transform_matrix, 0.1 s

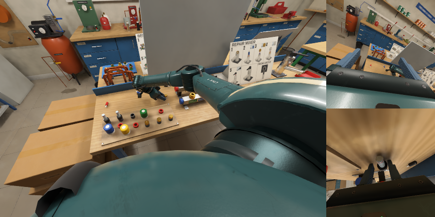R 536 -354 9, -15 -65 -74, 97 -23 0, 39. L 406 194 510, 88 -42 -23, -36 -90 25, 110. Base. Head -35 50. Camera 93 -45 519, 53 -37 -76, -58 -82 0
right matrix: 0.167 0.974 -0.153 0.536 0.724 -0.226 -0.652 -0.354 -0.670 -0.002 -0.743 0.009; gripper: 0.039
left matrix: 0.315 -0.360 0.878 0.406 0.140 -0.898 -0.418 0.194 0.939 0.254 -0.233 0.510; gripper: 0.110
base: 0.000 0.000 0.000
head: -0.614 0.864

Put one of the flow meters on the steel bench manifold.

right matrix: 0.167 0.974 -0.153 0.536 0.725 -0.226 -0.651 -0.354 -0.668 -0.002 -0.744 0.009; gripper: 0.000
left matrix: 0.315 -0.360 0.878 0.406 0.140 -0.898 -0.418 0.194 0.939 0.255 -0.233 0.509
head: -0.611 0.863
